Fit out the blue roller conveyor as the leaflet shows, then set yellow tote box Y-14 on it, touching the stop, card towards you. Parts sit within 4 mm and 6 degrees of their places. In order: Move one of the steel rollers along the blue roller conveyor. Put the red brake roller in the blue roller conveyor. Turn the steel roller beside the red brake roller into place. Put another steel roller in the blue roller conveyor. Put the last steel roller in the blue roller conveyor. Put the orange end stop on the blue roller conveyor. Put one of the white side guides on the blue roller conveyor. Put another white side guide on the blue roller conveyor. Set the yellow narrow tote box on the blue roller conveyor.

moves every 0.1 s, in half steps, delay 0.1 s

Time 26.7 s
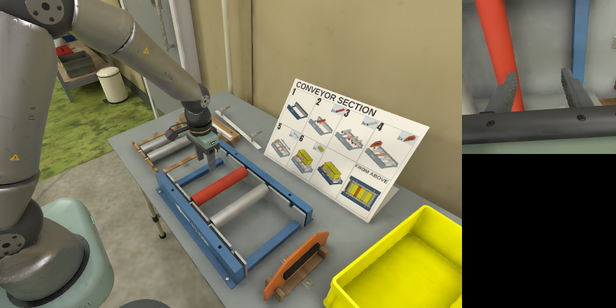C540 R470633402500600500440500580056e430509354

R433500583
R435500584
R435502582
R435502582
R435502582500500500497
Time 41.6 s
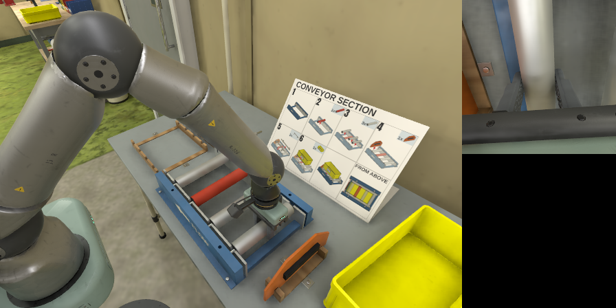C540 R512651349500600500440500580037e457522331

hold
hold
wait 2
R500482500
R502460499500500500497
R505440492
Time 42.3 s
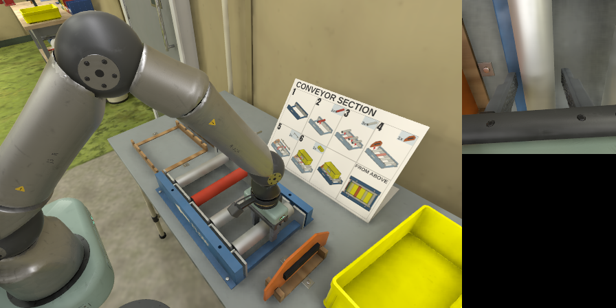C540 R512650349500600499440501580056e457522331

R513428482500500500494
R527430464e478476465
R542440446502500499493
R548450435
R547454433501500502494
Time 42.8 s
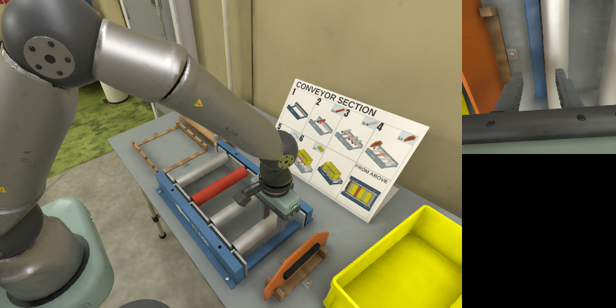C540 R518633341500600500440501580042e451515324

R548466435
R544480441500500500500
R530500461
R514518482
R504518494
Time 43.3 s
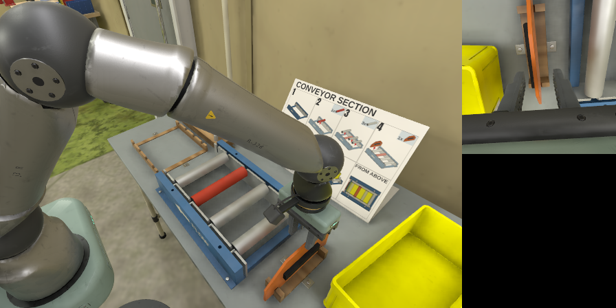C540 R529625325500600500440500580036e454518316

hold
R500500500
hold
R500502500500500500495
R500514500
